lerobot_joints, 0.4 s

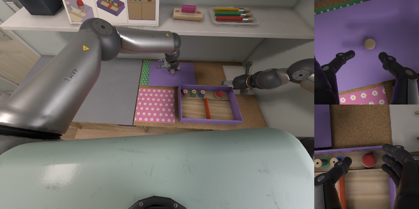R joints 100 97 -110 126 -53 -25 -152, 472 -463 144, 53 -6 -84, -12 -99 0, 60, tips 0 -39 145, 23 38 147, 0 38 147, -23 38 147. L joints 94 -13 -121 58 -49 -3 -127, 671 -145 90, 43 -15 -89, -40 -91 -5, 46, tips 0 33 145, 23 -103 129, 0 -31 147, -23 -101 130. Torso joints 750. Base. Head -4 64. Camera 117 -8 655, 44 -3 -90, -6 -100 0
{"right_j1.pos": 100.1, "right_j2.pos": 96.9, "right_j3.pos": -110.5, "right_j4.pos": 126.2, "right_j5.pos": -53.4, "right_j6.pos": -24.6, "right_j7.pos": -152.3, "right_grip.pos": 48, "right_thumb_x.pos": 0.0, "right_thumb_y.pos": -39.1, "right_thumb_z.pos": 144.8, "right_index_x.pos": 23.0, "right_index_y.pos": 38.2, "right_index_z.pos": 146.8, "right_middle_x.pos": 0.0, "right_middle_y.pos": 38.5, "right_middle_z.pos": 146.6, "right_ring_x.pos": -23.0, "right_ring_y.pos": 38.2, "right_ring_z.pos": 146.6, "left_j1.pos": 94.4, "left_j2.pos": -13.3, "left_j3.pos": -120.9, "left_j4.pos": 58.1, "left_j5.pos": -49.4, "left_j6.pos": -3.1, "left_j7.pos": -127.5, "left_grip.pos": 37, "left_thumb_x.pos": 0.0, "left_thumb_y.pos": 33.2, "left_thumb_z.pos": 145.3, "left_index_x.pos": 23.0, "left_index_y.pos": -102.6, "left_index_z.pos": 129.2, "left_middle_x.pos": 0.0, "left_middle_y.pos": -30.9, "left_middle_z.pos": 146.7, "left_ring_x.pos": -23.0, "left_ring_y.pos": -101.5, "left_ring_z.pos": 130.2, "t1.pos": 749.9, "forward.pos": 0.0, "left.pos": 0.0, "turn_left.pos": 0.0, "pan.pos": -3.7, "tilt.pos": 63.9}

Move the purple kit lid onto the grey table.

{"right_j1.pos": 100.8, "right_j2.pos": 97.0, "right_j3.pos": -109.0, "right_j4.pos": 126.7, "right_j5.pos": -55.7, "right_j6.pos": -23.8, "right_j7.pos": -151.3, "right_grip.pos": 48, "right_thumb_x.pos": 0.0, "right_thumb_y.pos": -39.7, "right_thumb_z.pos": 144.8, "right_index_x.pos": 23.0, "right_index_y.pos": 38.1, "right_index_z.pos": 146.8, "right_middle_x.pos": 0.0, "right_middle_y.pos": 38.6, "right_middle_z.pos": 146.6, "right_ring_x.pos": -23.0, "right_ring_y.pos": 37.8, "right_ring_z.pos": 146.6, "left_j1.pos": 93.7, "left_j2.pos": -13.1, "left_j3.pos": -121.0, "left_j4.pos": 57.7, "left_j5.pos": -48.3, "left_j6.pos": -3.7, "left_j7.pos": -129.7, "left_grip.pos": 37, "left_thumb_x.pos": 0.0, "left_thumb_y.pos": 33.1, "left_thumb_z.pos": 145.4, "left_index_x.pos": 23.0, "left_index_y.pos": -102.6, "left_index_z.pos": 129.9, "left_middle_x.pos": 0.0, "left_middle_y.pos": -31.2, "left_middle_z.pos": 146.8, "left_ring_x.pos": -23.0, "left_ring_y.pos": -103.0, "left_ring_z.pos": 128.7, "t1.pos": 745.9, "forward.pos": 0.1, "left.pos": 0.0, "turn_left.pos": 0.0, "pan.pos": -3.7, "tilt.pos": 63.9}
